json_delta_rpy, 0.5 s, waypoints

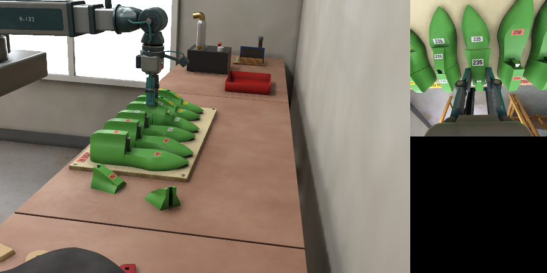R 588 -18 132, 0 0 -100, -2 -100 0, 28. Camera 907 -1310 493, -11 94 -33, 99 14 5

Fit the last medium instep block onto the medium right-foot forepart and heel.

{"arm": {"position": {"x": -1.9, "y": 0.7, "z": -15.3}, "rotation": {"roll": 0.2, "pitch": -0.1, "yaw": -0.4}, "grip": 0.00}}
